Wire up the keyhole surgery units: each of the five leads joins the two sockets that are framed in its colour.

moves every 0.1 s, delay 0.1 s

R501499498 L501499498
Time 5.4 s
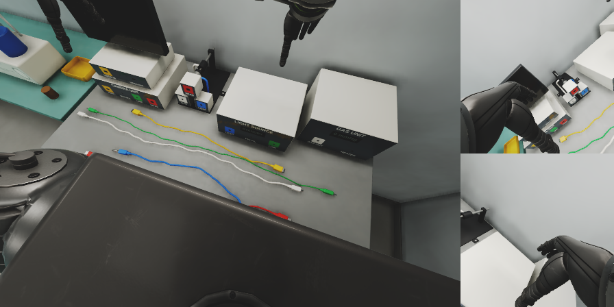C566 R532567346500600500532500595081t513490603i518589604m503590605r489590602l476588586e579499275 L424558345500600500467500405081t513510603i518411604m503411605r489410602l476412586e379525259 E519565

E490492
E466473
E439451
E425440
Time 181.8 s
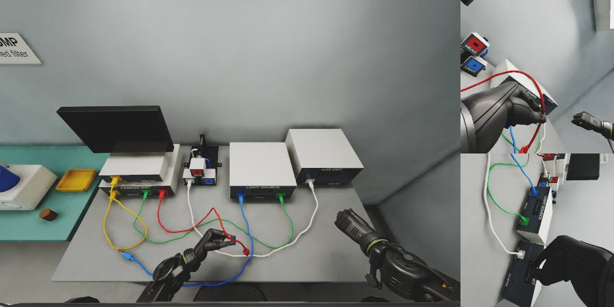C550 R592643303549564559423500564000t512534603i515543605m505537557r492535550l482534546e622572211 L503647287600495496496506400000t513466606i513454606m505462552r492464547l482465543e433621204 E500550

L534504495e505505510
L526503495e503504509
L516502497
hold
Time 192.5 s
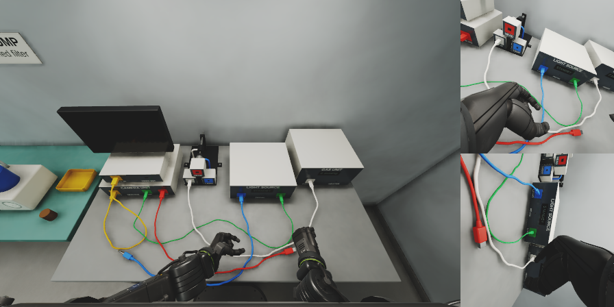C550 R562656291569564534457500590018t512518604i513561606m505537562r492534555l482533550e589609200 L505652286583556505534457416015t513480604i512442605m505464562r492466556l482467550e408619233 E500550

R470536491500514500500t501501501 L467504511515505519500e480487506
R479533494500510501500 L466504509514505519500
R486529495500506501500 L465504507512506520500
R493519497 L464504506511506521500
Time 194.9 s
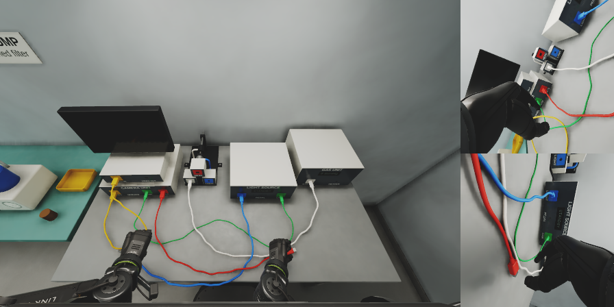C550 R549672286574564519476499597017t513519605i513561606m505537562r492534555l482533550e568619200 L431651286462589525481520404015t513480604i512442605m505464562r492466556l482467550e377584234 E500550

L469494490497508523500e494483491
L469506490497508523500e498491490
L469519491497507522500e502501486
L474534493498506518500e508515479
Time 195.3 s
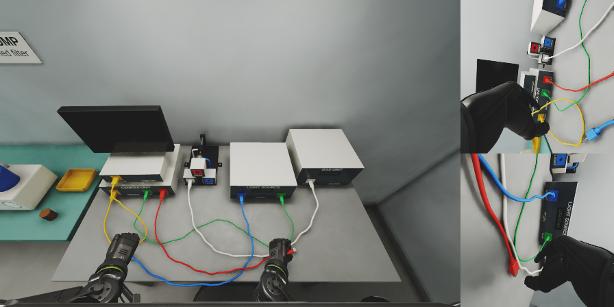C550 R549672286574564519476499597017t513519605i513561606m505537562r492534555l482533550e568619200 L420648283443578527468510406015t513480604i512442605m505464562r492466556l482467550e375577230 E500550

L479544495498504514500e513525474
L485546497499503509500e517530473
L490544498499502506500
L494537499
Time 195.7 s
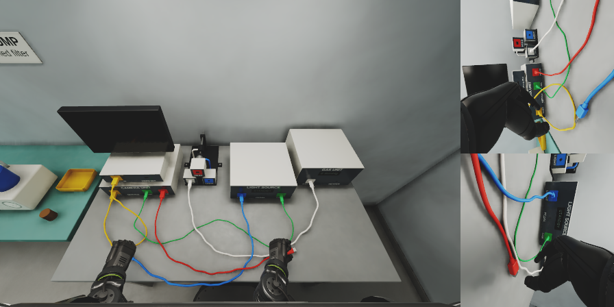C550 R549672286574564519476499597017t513519605i513561606m505537562r492534555l482533550e568619200 L412660281432567529462502408015t513480604i512442605m505464562r492466556l482467550e379584223 E500550

L496530499500501502500
L498519500
L500510500
hold
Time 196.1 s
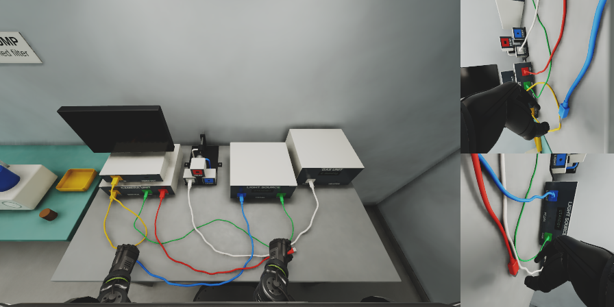C550 R549671286574564519476499597017t513519605i513561606m505537562r492534555l482533550e568619200 L410671281430565530461501408015t513480604i512442605m505464562r492466556l482467550e383591219 E500550

hold
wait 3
R502500500
R502501500 L502499500
hold
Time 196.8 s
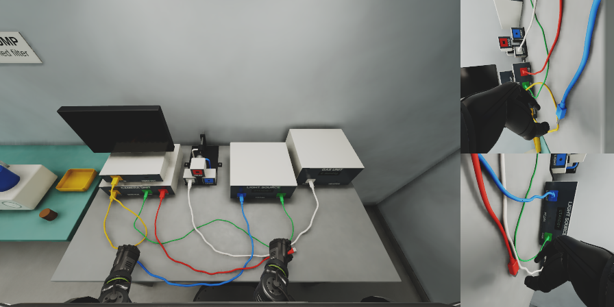C550 R550671286574564519476499597017t513519605i513561606m505537562r492534555l482533550e568619200 L410672281430565530461501408015t513480604i512442605m505464562r492466556l482467550e383591219 E500550

hold
hold
hold
R504506501500501500500
R507513502
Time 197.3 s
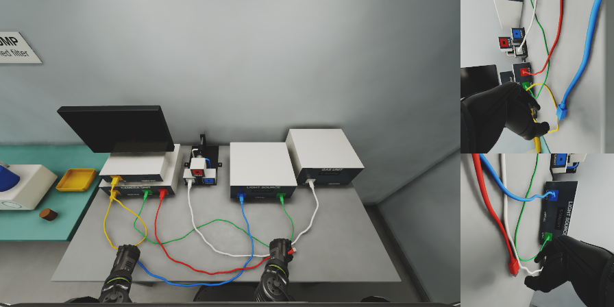C550 R550672286574564519476499597017t513519605i513561606m505537562r492534555l482533550e568619200 L410671281430565530461501408015t513480604i512442605m505464562r492466556l482467550e383591219 E500550

R508519502
R508520502 L500501501
R506519501 L499508501
R504516500 L498516502
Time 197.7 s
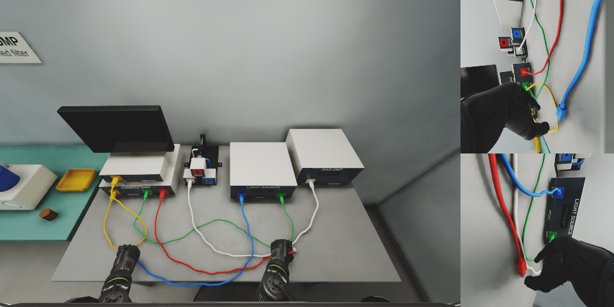C550 R552677287575564518477499597017t513519605i513561606m505537562r492534555l482533550e568620202 L410672281430565530461501408015t513480604i512442605m505464562r492466556l482467550e383591219 E500550

R502513498 L498522502
R501510496 L498524502
R501508495 L499522501
R502506495t500504500i500496500 L500518500t500498500i500502500
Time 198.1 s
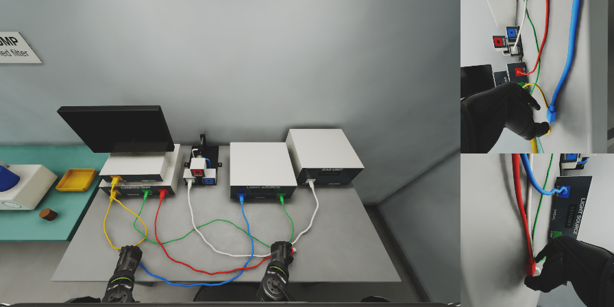C550 R553682286575564518477499597017t513519605i513561606m505537562r492534555l482533550e568620203 L409679282430565530461501408015t513480604i512442605m505464562r492466556l482467550e386595219 E500550

R502504496t500506500i500494500 L501512500t500496500i500505500
R502504496t500506500i501492500 L501508500
Rt499505500i501495499 Lt500497500i501505500
Rt499505500i501495499 Lt500497500i501505500
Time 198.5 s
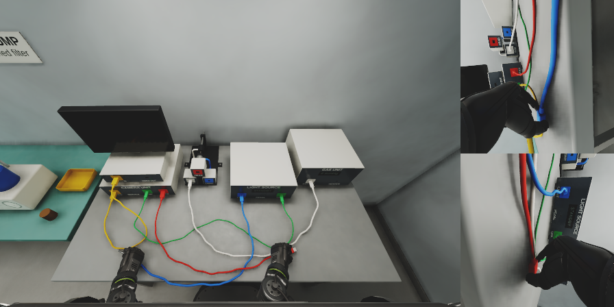C550 R553682286574564519477499597012t513525605i511563607m505537562r492534555l482533550e569620202 L409683282430565530461501408009t513477604i513446605m505464562r492466556l482467550e389598218 E500550

Rt500505500 Li500505500
Rt500505499i501495499 Lt500497501i500506500
R502503499498501500500t500505499 Lt500496501i500503500
Rt500505500i501496500 Lt501496499i501507498
